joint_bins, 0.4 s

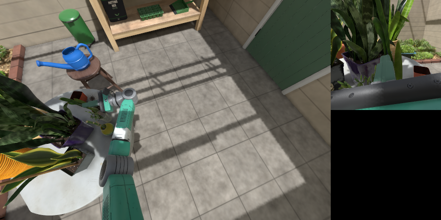R joints 129 -43 -117 60 54 -108 73, 458 417 718, -30 95 7, 93 28 21, 0. Torso joints 21. Camera 256 3 1229, 36 2 -93, 5 -100 0

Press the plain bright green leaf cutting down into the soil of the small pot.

127 130 130 134 129 124 130 0 128
